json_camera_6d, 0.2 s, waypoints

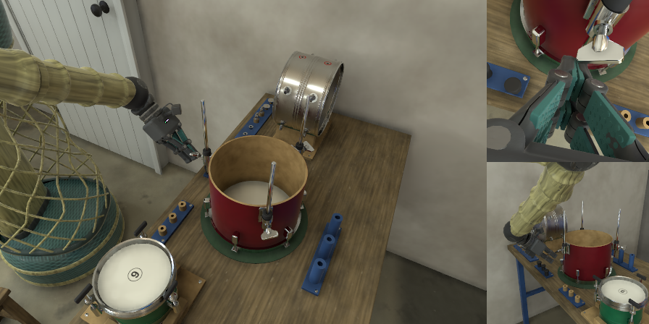R -153 -19 938, 63 72 30, -40 63 -66, 0. Base. Camera 1556, 2 -71 -70
{"arm": {"position": [-0.153, -0.019, 0.938], "rotation": [0.667, -0.295, -0.684, -0.399, 0.633, -0.663], "gripper": 0.000}, "base": [0.000, 0.000, 0.000]}

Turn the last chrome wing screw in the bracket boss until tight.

{"arm": {"position": [-0.147, -0.040, 0.933], "rotation": [0.667, -0.295, -0.684, -0.399, 0.634, -0.662], "gripper": 0.000}, "base": [0.000, 0.000, 0.000]}
